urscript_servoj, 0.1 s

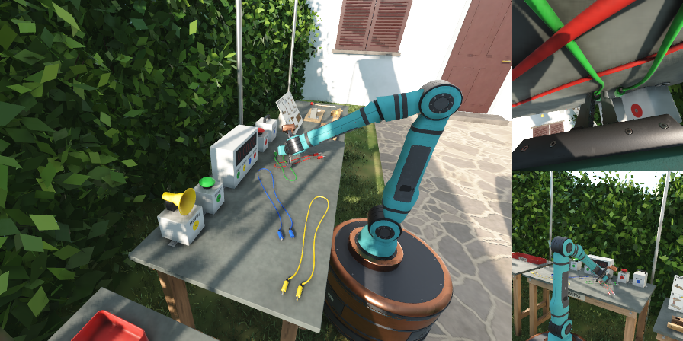R joints -3 -6 130 -69 46 105, 630 -125 15, 46 -66 -59, 82 57 0, 14. Camera 291 1038 618, 34 -79 -51, -91 -41 1
servoj([-0.0467, -0.1039, 2.2623, -1.2129, 0.8108, 1.8290])
rq_move(223)

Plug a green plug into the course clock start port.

servoj([-0.0522, -0.1146, 2.2519, -1.1920, 0.8218, 1.8039])
rq_move(254)
